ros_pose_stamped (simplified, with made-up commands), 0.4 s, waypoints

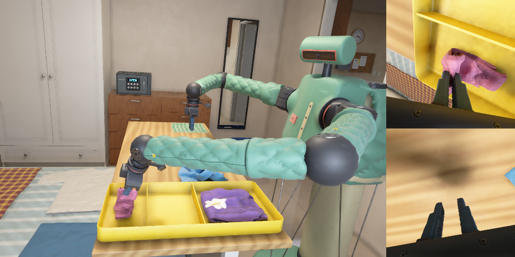R 617 -291 142, 0 0 -100, 1 100 0, 24. L 927 259 67, 29 -36 -88, 1 93 -38, 7. Base. Camera 862 1107 546, -17 -95 -28, -98 16 7
right_pose: {position: {x: 0.6170, y: -0.2908, z: 0.1417}, orientation: {x: 0.004, y: 1.000, z: 0.002, w: 0.000}}
right_gripper: {position: 0.0243}
left_pose: {position: {x: 0.9274, y: 0.2595, z: 0.0668}, orientation: {x: -0.023, y: 0.970, z: -0.191, w: 0.145}}
left_gripper: {position: 0.0070}
base: {forward: 0.0000, left: 0.0000, turn_left: 0.000}

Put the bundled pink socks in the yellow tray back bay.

right_pose: {position: {x: 0.6169, y: -0.2906, z: 0.1415}, orientation: {x: 0.004, y: 1.000, z: 0.003, w: 0.000}}
left_pose: {position: {x: 0.9273, y: 0.2778, z: 0.0558}, orientation: {x: -0.039, y: 0.944, z: -0.296, w: 0.141}}
left_gripper: {position: 0.0067}
base: {forward: 0.0000, left: 0.0002, turn_left: 0.000}
